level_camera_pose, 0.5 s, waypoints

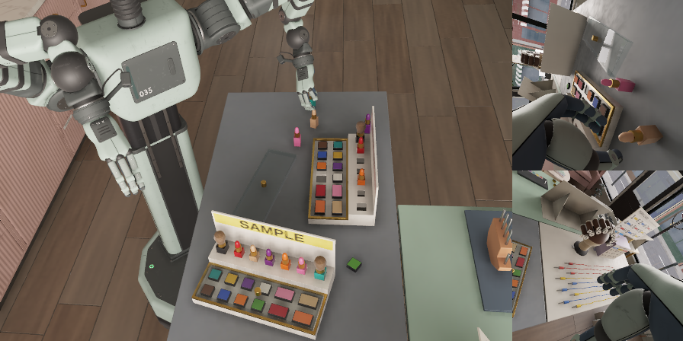R -310 671 657, 0 100 0, 52 0 -85, 81, tips 13 -10 103, 18 89 104, 3 90 105, -11 90 102. L 68 1022 1239, 37 92 -8, 23 -1 97, 32, tips 13 -17 104, 20 -62 105, 5 -62 105, -8 -34 55. Base. Camera 1120, -8 72 69, 99 10 0
R423668414500600500552500415081t500500500i500500500m500500500r500500500 L517756560537592492523499597032t500500500i500500500m500500500r500500500 B500500500

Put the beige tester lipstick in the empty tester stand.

L518761560536593492523500597031t500498501i500501500
